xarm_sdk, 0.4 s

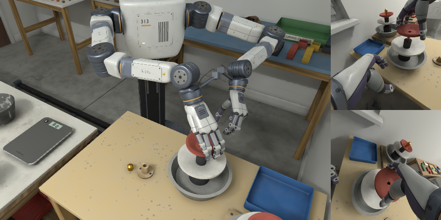R 704 66 183, -6 3 -100, 95 31 -5, 96, tips 2 -3 123, 30 112 117, 3 118 116, -21 114 113, -32 125 84. L 579 182 116, 8 -49 -87, -98 -18 1, 60, tips 15 -9 125, 24 -84 125, 6 -84 125, -10 -40 66, -22 -39 60. Base. Camera 1250 -162 782, -76 14 -63, 18 98 0
right.set_servo_cartesian([704.1, 66.2, 182.8, -177.2, -2.6, 108.0])
right.set_gripper_position(850)
right.move_thumb(1.9, -2.9, 123.4)
right.move_index(29.7, 111.8, 117.2)
right.move_middle(2.6, 117.6, 115.8)
right.move_ring(-20.6, 113.6, 113.4)
right.move_little(-32.1, 124.8, 83.6)
left.set_servo_cartesian([578.9, 181.6, 116.0, 179.5, -29.8, -79.5])
left.set_gripper_position(530)
left.move_thumb(14.8, -9.5, 124.6)
left.move_index(24.1, -84.5, 125.4)
left.move_middle(6.5, -84.3, 125.1)
left.move_ring(-10.1, -40.3, 65.7)
left.move_little(-21.5, -39.3, 59.6)
base.move(0.0, 0.0, 0.0)

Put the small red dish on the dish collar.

right.set_servo_cartesian([704.1, 66.2, 157.0, -177.3, -2.5, 108.0])
right.set_gripper_position(776)
right.move_thumb(1.4, 20.0, 125.9)
right.move_index(28.3, 105.5, 119.3)
right.move_middle(3.1, 109.7, 117.7)
right.move_ring(-20.3, 105.9, 115.6)
right.move_little(-31.1, 125.0, 83.4)
left.set_servo_cartesian([578.7, 181.8, 115.9, 179.5, -29.8, -79.5])
left.move_thumb(14.8, -10.2, 124.5)
left.move_index(24.1, -84.3, 125.4)
left.move_middle(6.4, -84.3, 125.1)
left.move_little(-21.3, -39.3, 59.7)
base.move(0.0, -0.1, 0.0)
